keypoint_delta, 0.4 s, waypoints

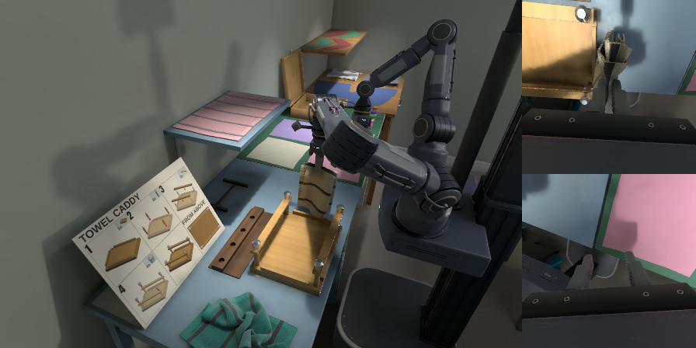R 403 633 1229, -10 96 -25, 4 26 96, 46. L 196 577 935, 1 100 1, 42 -2 91, 9. Base. Camera 794, 0 54 84, 100 0 0

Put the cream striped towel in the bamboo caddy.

R500500500 L439556362521486551526498561 B500500500
